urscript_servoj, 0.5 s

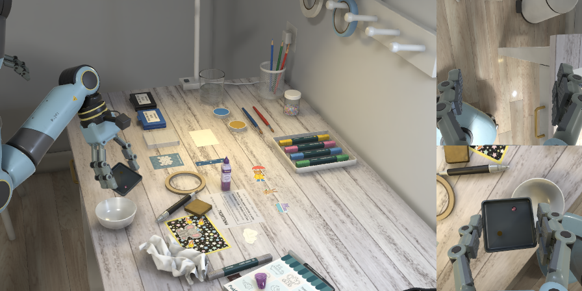R joints -14 1 127 -25 -110 -89, 276 -337 845, 2 -41 -91, -98 15 -9, 67. L joints 11 0 99 0 -83 -138, 529 242 840, 45 0 -89, 60 -74 30, 104. Torso joints 498. Camera -691 -1054 1613, 78 38 -50, 46 -89 3
servoj([-0.2379, 0.0134, 2.2229, -0.4372, -1.9116, -1.5516]) # right
rq_move(90) # right
servoj([0.2001, 0.0002, 1.7317, -0.0004, -1.4409, -2.4081]) # left
rq_move(0) # left
set_torso([0.498])

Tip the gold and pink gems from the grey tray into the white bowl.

servoj([-0.2739, 0.0433, 2.2653, -0.3313, -1.9091, -1.4053]) # right
rq_move(118) # right
servoj([0.1994, 0.0007, 1.7327, 0.0003, -1.4408, -2.4080]) # left
